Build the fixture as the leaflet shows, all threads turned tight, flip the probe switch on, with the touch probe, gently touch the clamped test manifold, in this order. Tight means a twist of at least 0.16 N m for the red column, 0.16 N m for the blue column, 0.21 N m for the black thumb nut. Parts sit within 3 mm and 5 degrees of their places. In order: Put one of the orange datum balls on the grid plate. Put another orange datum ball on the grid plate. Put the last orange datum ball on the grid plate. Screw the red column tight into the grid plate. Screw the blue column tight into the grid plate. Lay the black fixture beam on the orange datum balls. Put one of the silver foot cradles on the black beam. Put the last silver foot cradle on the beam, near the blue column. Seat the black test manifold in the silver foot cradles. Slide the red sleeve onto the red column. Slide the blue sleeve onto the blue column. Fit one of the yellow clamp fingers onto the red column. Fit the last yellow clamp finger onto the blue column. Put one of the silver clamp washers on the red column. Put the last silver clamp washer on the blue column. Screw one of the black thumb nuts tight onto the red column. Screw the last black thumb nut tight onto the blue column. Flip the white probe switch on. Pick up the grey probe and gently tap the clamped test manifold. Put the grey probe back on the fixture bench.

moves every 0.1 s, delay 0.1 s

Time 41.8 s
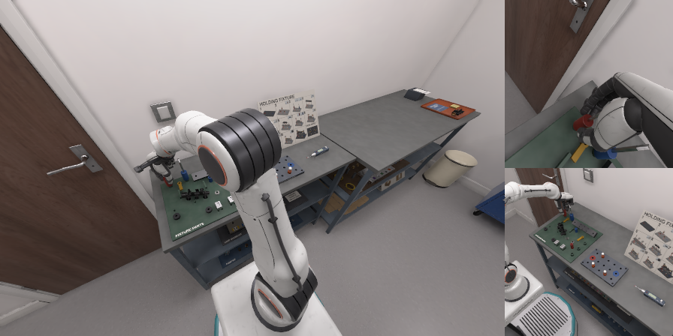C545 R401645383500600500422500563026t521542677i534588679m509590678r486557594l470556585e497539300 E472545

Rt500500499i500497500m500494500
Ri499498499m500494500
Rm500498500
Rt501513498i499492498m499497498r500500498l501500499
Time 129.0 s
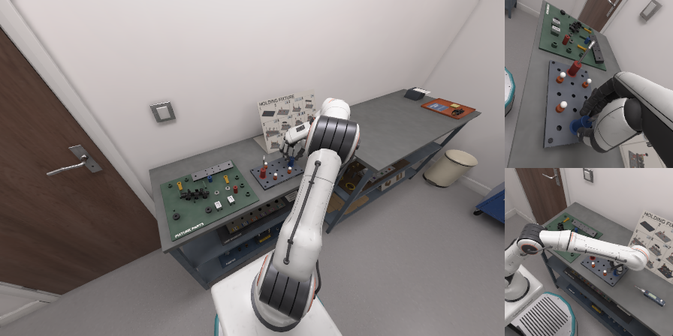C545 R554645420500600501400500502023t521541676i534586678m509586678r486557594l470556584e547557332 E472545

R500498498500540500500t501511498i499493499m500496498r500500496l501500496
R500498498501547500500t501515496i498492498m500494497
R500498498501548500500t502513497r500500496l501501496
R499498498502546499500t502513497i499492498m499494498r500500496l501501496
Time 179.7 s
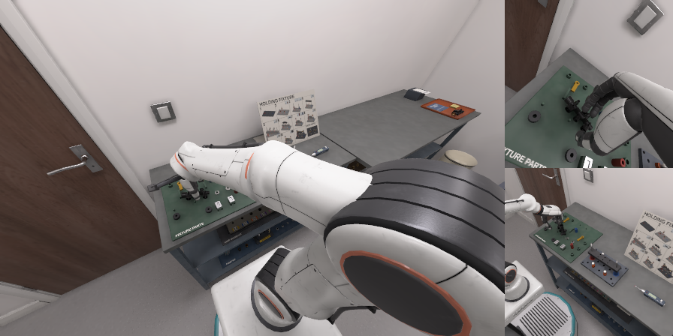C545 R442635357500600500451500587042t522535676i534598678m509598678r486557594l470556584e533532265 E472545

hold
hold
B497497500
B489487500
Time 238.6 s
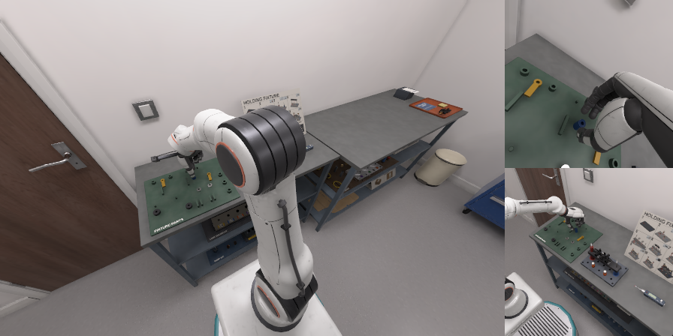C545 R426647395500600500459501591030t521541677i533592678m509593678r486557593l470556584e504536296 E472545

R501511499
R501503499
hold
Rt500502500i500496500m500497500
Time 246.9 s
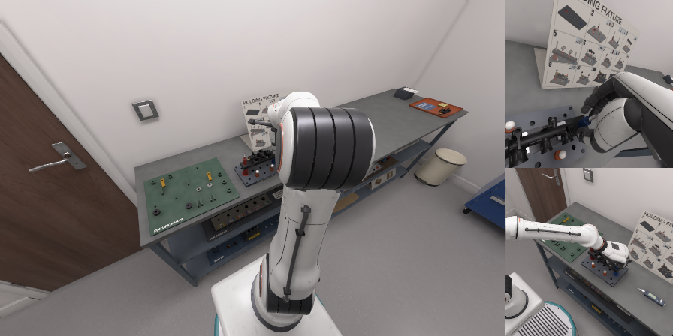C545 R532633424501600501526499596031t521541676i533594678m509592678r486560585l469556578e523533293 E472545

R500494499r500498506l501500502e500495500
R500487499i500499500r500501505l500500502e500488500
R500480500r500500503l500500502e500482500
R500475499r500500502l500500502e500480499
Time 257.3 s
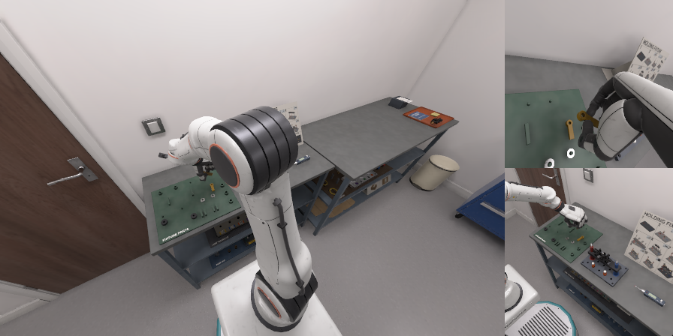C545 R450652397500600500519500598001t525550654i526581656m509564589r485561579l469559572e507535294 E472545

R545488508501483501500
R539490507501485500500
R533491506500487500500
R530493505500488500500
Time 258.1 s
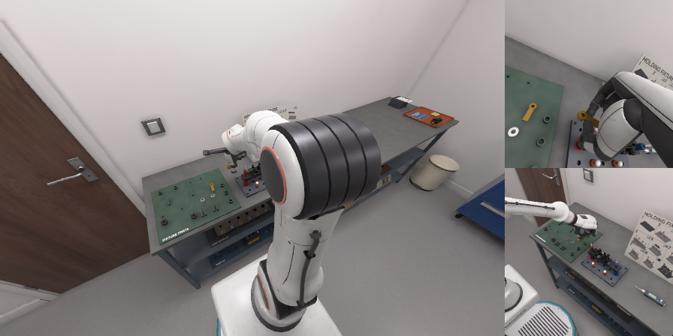C545 R478646402500600501480499598001t525550654i526581656m509564589r485561579l469559572e519532285 E472545

R524494504500491500500
R524494504500490500500
R524494504500490500500
R522497504500491500500
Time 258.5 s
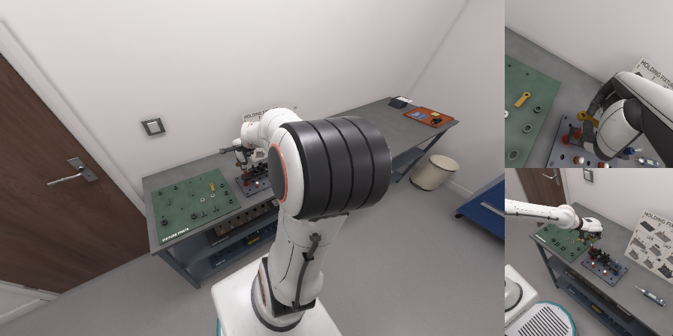C545 R488643404500600501466499594001t525550654i526581656m509564589r485561579l469559572e520532284 E472545

R520504503500492500500
R515508502500494500500
hold
R502501500
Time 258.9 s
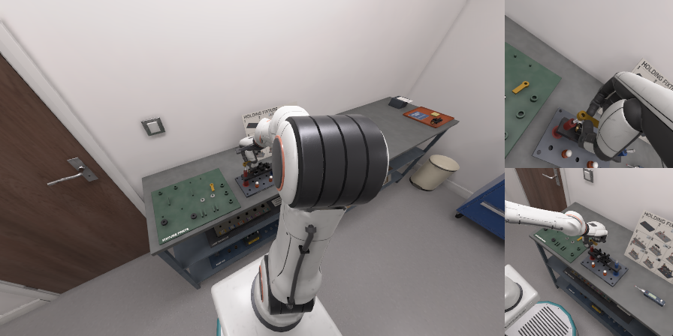C545 R497644406500600501455499589001t525550654i526581656m509564589r485561579l469559572e521532287 E472545

R500500499500500499500
hold
hold
hold
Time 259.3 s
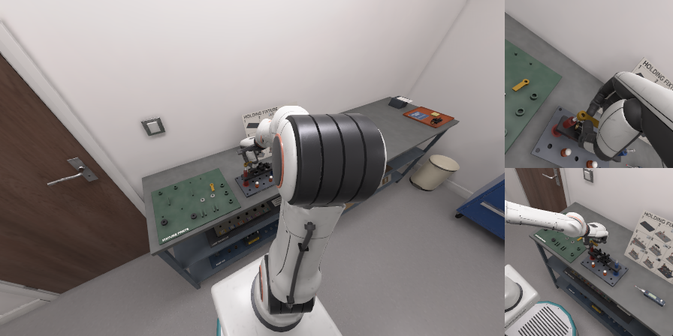C545 R497645406501600501455500589001t525550654i526581656m509564589r485561579l469559572e521532287 E472545

hold
R499499499
hold
R500500499
Rt502506498
hold
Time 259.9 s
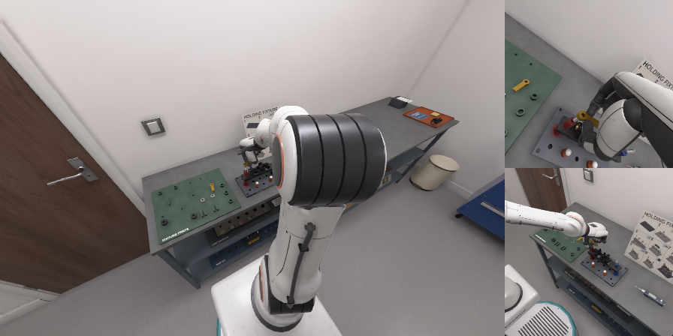C545 R497645406501600501455500589001t525550654i526581656m509564589r485561579l469559572e521532287 E472545

R500499499
R500500499500498501500
R500502500500496501500
R500504500500497500500
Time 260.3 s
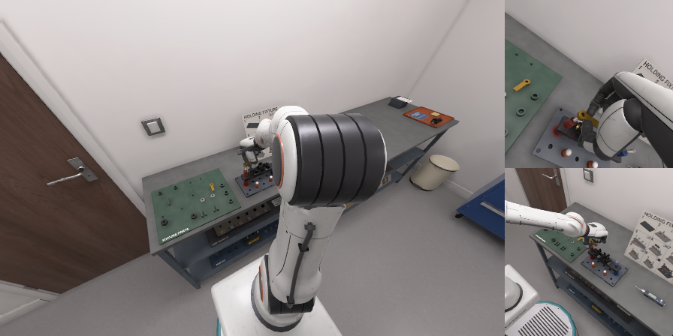C545 R497645406500600501454499589001t525550654i526581656m509564589r485561579l469559572e521532287 E472545

R500504500
R500503499
R501503499
hold
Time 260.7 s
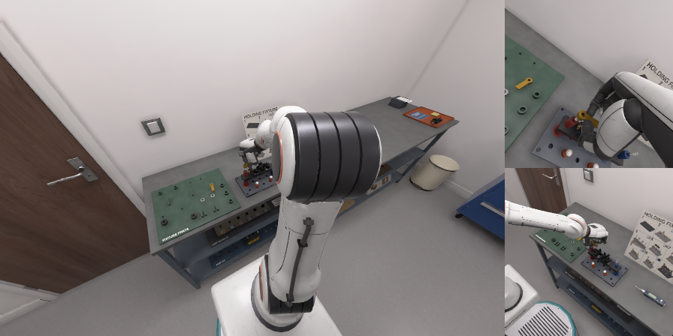C545 R497647406500600501451500587001t525550654i526581656m509564589r485561579l469559572e521532289 E472545

hold
hold
R500504500501498499500
R500509500502497498500
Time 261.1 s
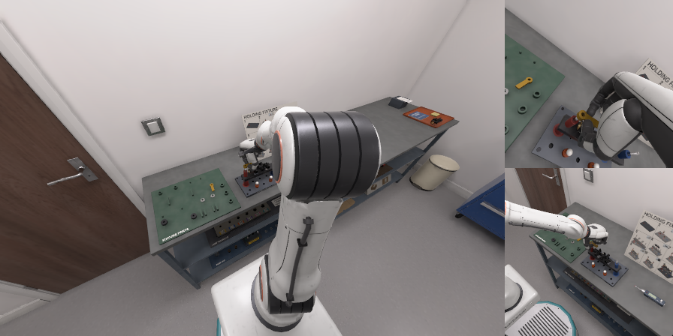C545 R497647406500600501451499587001t525550654i526581656m509564589r485561579l469559572e521532289 E472545

R500510499502497498500
R500508499
R500507500
R500507499
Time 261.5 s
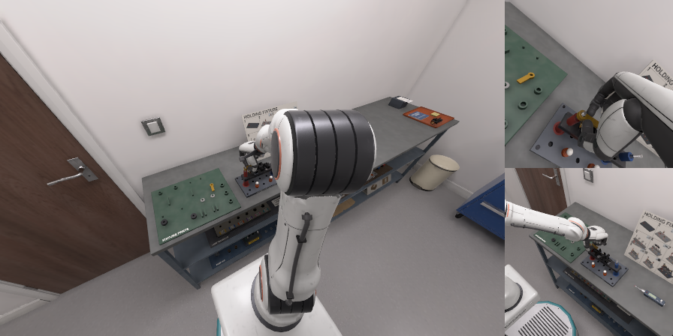C545 R497652406503600503448499585001t525550654i526581656m509564589r485561579l469559572e521533292 E472545

R500505499
hold
hold
hold
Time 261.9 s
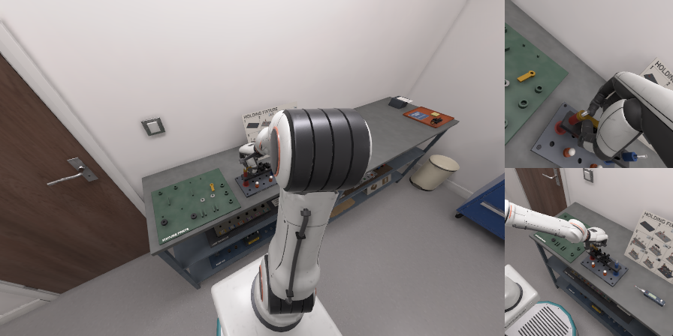C545 R497654406503600503448499585001t525550654i526581656m509564589r485561579l469559572e521533293 E472545

Rt500503499i500497499
Rt499500500i500499500
Rt500499500i500501500
Rt500498500i500502500
Rt501498499i500502499
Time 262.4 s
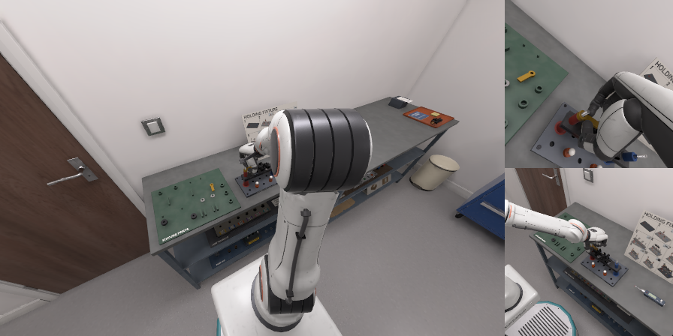C545 R497654406503600503448499585002t525549654i526582657m509564589r485561579l469559572e521533292 E472545

Rt501497500i500503500
Rt500495500i499506500m500499506r500498505l501498505
Rt499497500m500499508l500498504
Rt499498500i499504500m500499508r500498510l501497508
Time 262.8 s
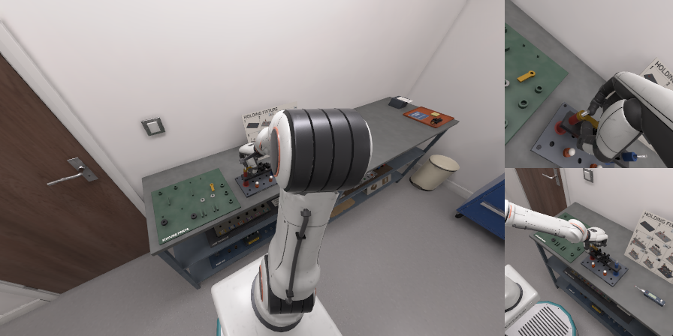C545 R497654406503600503448499585009t525545654i526587657m509563592r485560582l469558574e521533292 E472545

R501497500m500500508r500498507l501499505
R501489500m500499508r500500505
R500481499t500498501i500502500r500500503l501500502
R497477497500503500500m500500503r500500503l500500502
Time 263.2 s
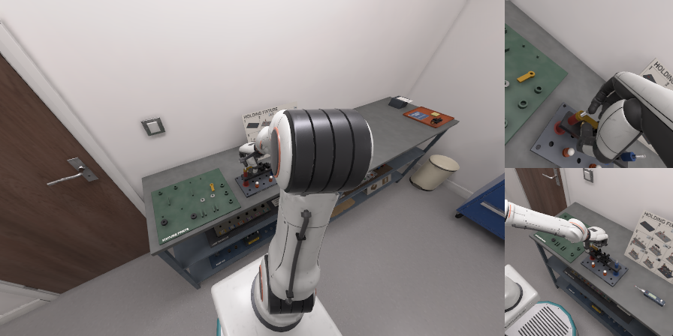C545 R497652406503600503448499585011t525544654i525590657m509562602r486558590l469556580e521533291 E472545

R495477496500505500500t500498500l500500502
R493488494500508500500i499501500m500500501r500499502l500500503
R491499492500510500500r500499502l501500502
R489504491500511500500
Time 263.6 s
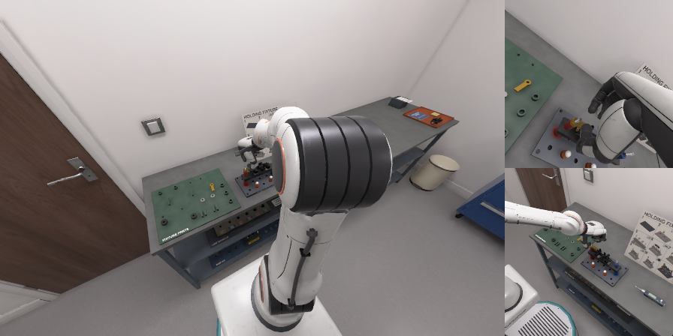C545 R494644404503600503457498590014t525542654i524592657m509562605r486557593l469556583e521532283 E472545

R489504491500511501500
R489504492500511501500
R489504492500511500500
R489504492500511500500
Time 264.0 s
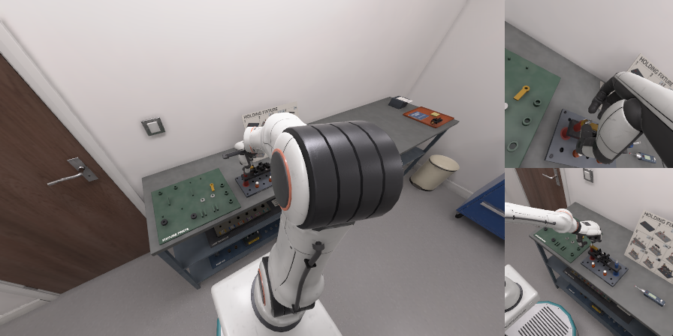C545 R489646401502600503472498596014t525542654i524592657m509562605r486557594l470556584e521531280 E472545

R490505492500510501500
R490504493500510501500
R490504492499510500500
R489505492499512500500
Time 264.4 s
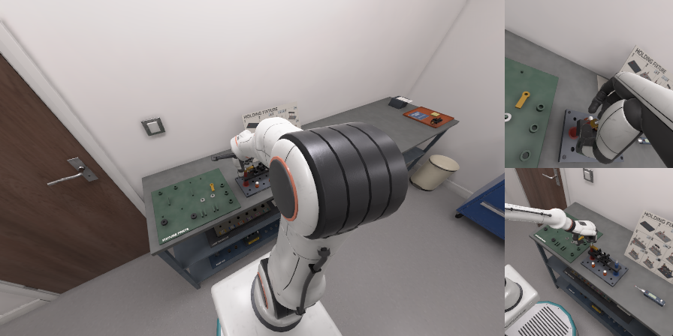C545 R485648398501600503486498599014t525542654i524592657m509562605r486557594l470556584e520531279 E472545

R486506493500514500500
R483506494500516500500
R481507494500518500500
R476509496500521500500
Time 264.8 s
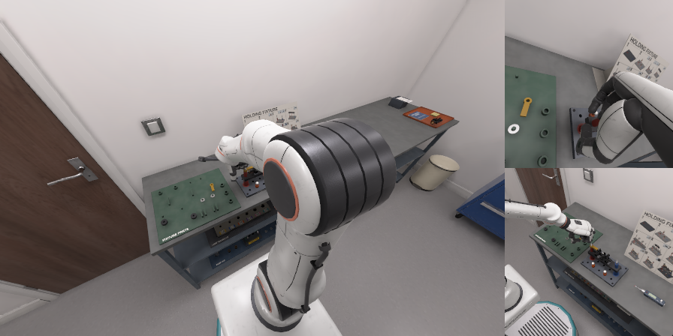C545 R479650395501600502507498600014t525541654i524592657m509562605r486557594l470556584e519532282 E472545

R468512499500526501500
R462513504499529501500
R460513508499530500500
R459514511499530500500
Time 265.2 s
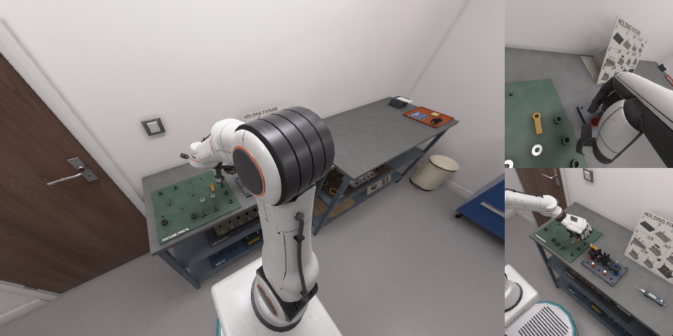C545 R464656395500600502550498587014t525541654i524592657m509562605r486557594l470556584e503536298 E472545

R460517512499528501500
R466523510499523501500
R475529508499517501500
R486530505499510501500
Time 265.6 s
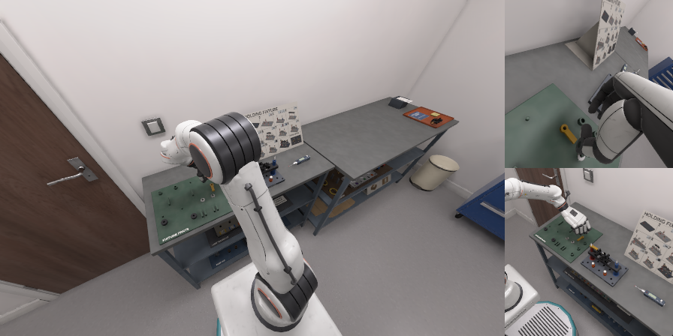C545 R448664399501600501579499561014t525541654i524592657m509562605r486557594l470556584e485549313 E472545

R494527502499505501500
R499517500
hold
hold
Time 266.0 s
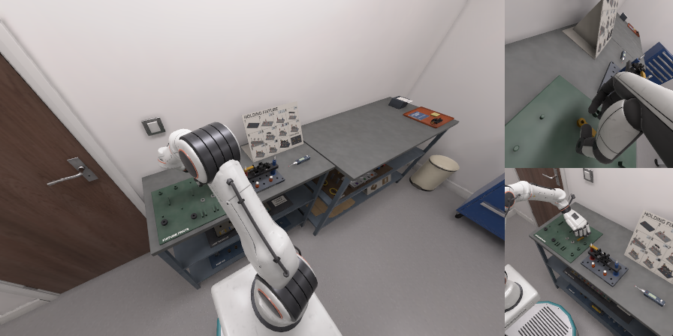C545 R444674400500600500584500555014t525541654i524592657m509562605r486557594l470556584e481554316 E472545

hold
hold
hold
R502499500
hold
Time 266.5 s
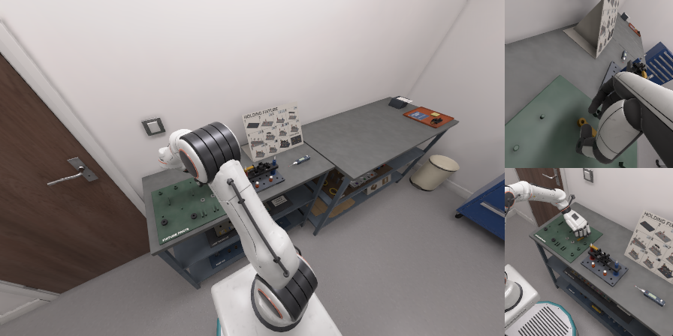C545 R444674401500600500583500555014t525541654i524592657m509562605r486557594l470556584e481553316 E472545

hold
R501499500
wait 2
R503508499
R504517499500499500500
R503521499
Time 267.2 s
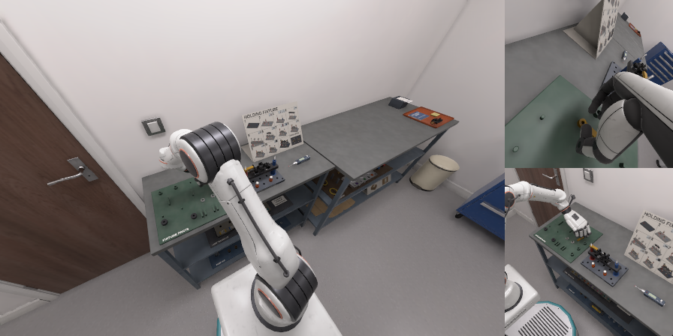C545 R445677401500600500583500555014t525541654i524592657m509562605r486557594l470556584e480555318 E472545

R501516500
R501509499
hold
hold
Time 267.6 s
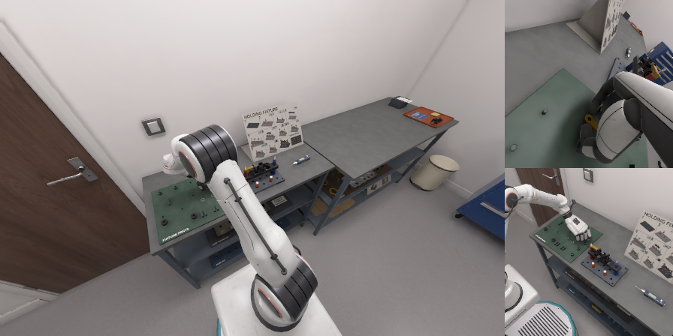C545 R446683401500600500583500556014t525541654i524592656m509562605r486557594l470556584e479556319 E472545

Rt499503500i500498500
Rt500505500i501495500
hold
Rt500503500
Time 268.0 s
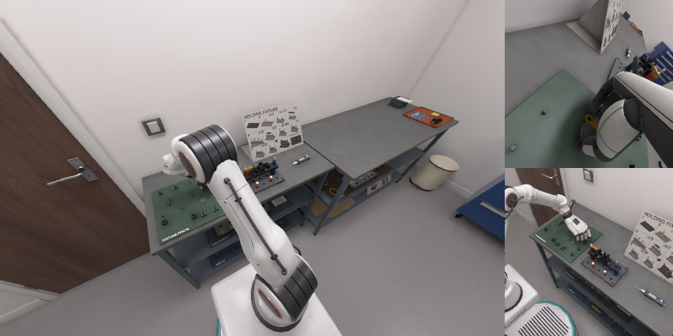C545 R446683401500600500583500556009t524545654i525589656m509562605r486557594l470556584e479556319 E472545

R500500499t500502500i500496500
Ri500496500
Rt500502500i500496501
R501500499t500499500i500500501
Rt500501499i500498499m500500498r500501498l500500499
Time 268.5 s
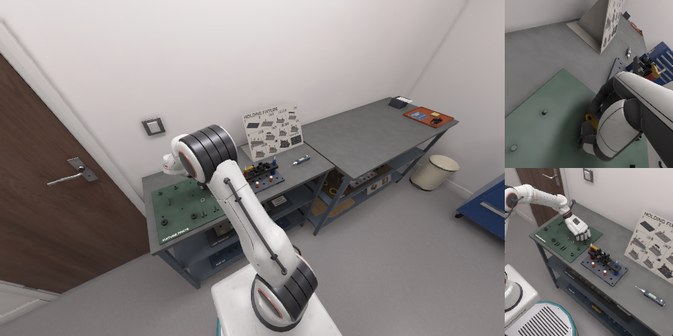C545 R445683401500600500583500556005t524547655i525586657m509562605r486557594l470556584e479556319 E472545

Rt501504498i501496498m500499495r500500496l501500496
Rr500500496
Rt501505498i501495498m500500495r500500496l501501496
Rm500500495r500500496l501501497
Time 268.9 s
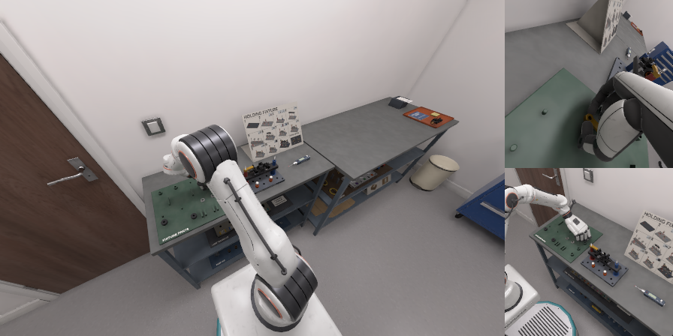C545 R446683401500600500583500556004t525548654i526585655m509561601r486557590l470556581e479556319 E472545

Rr500501496l501501497
Rm500500496r500501496l500501497
R501497499m500500496r500501496l500501497
R501487500m500500496r500501496l500501497
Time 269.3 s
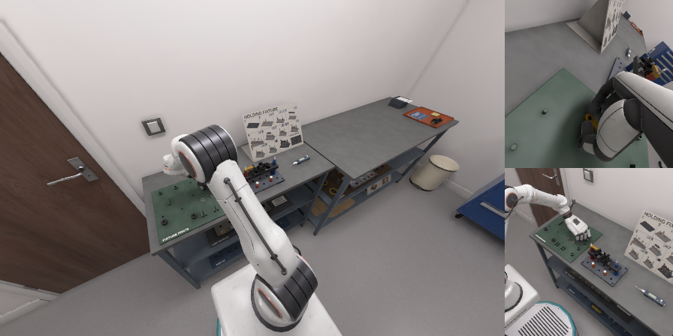C545 R446683401500600500583500556004t525548654i526585655m509561594r486558585l470558576e479556319 E472545

R503474502501501500500t500505499m500501496r500501496l500501497
R511465508501506500500
R520464514500510500500m500502498r499502498l500501498
R528473521499514500500
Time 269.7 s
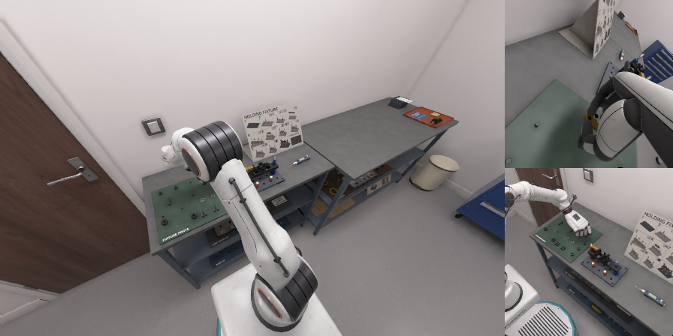C545 R450669404500600501587500549004t525548654i526585655m509562591r486559581l469559573e483552317 E472545

R534482525499517500500i501495499m500502498r499502499
R536487526500518500500
R536487526500519499500
R536488523500518499500
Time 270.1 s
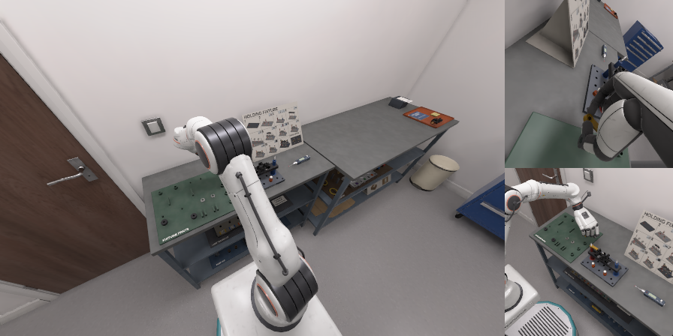C545 R464662415499600500597500524005t524548654i526585656m509564589r485560580l469560572e487555325 E472545

R537488522500518499500
R538487519500518499500
R538488516500518500500
R538488512500518500500
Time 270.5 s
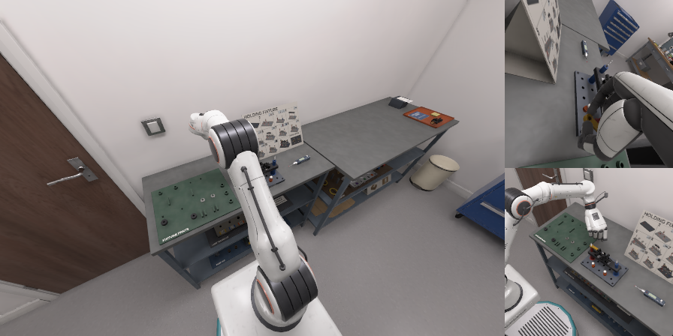C545 R479658423500600500600500500005t524548654i526585656m509564589r485560580l469560572e491559331 E472545

R540487510500518499500
R540487507500517499500
R541488504500518499500
R542488500500518499500
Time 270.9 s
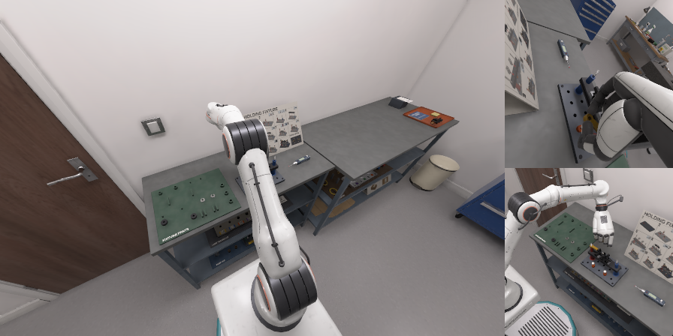C545 R496652427500600500596500473005t524548654i526585656m509564589r485560580l469560572e497562337 E472545

R543487498500518499500
R542487496500518500500
R543487495499518500500
R542488494499517499500
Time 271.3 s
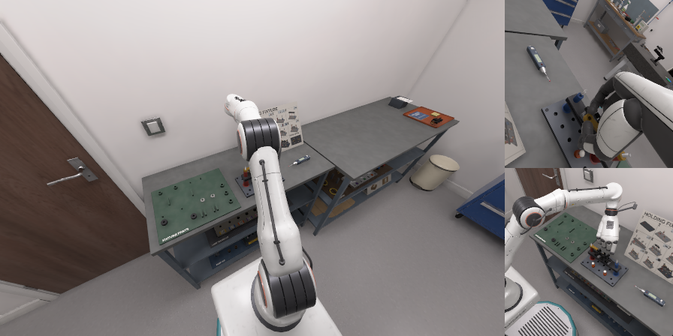C545 R514647426499600501585501447005t524548654i526585656m509564589r485560580l469560572e505562340 E472545

R540489495500517499500
R531498496500513499500
R520506497499508499500
R509507497
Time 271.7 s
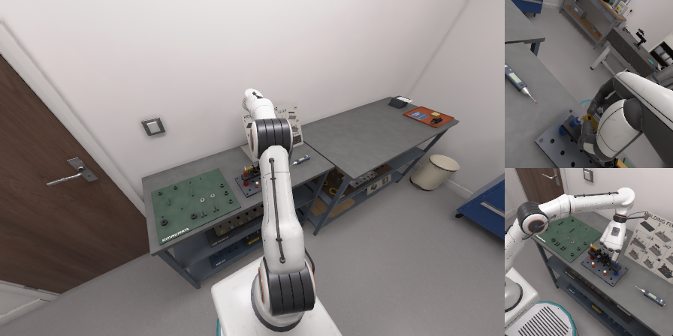C545 R530645425500600501571501430005t524548654i526585656m509564589r485560580l469560572e513563342 E472545

hold
R499498498500500500500
R499499499
hold
